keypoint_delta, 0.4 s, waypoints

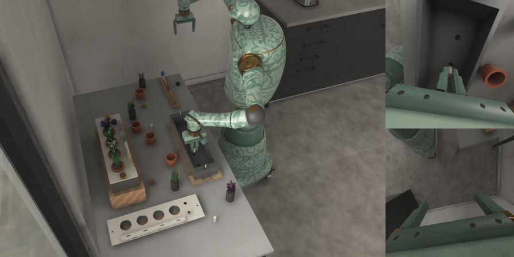R -51 1214 2032, 0 100 0, -95 0 -31, 110. L 10 1364 1164, 1 100 0, -94 1 -33, 11. Base. Camera 1438, 0 72 69, 100 0 0

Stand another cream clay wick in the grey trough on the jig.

R500501500500499502501499500 L500504500510500502490500495
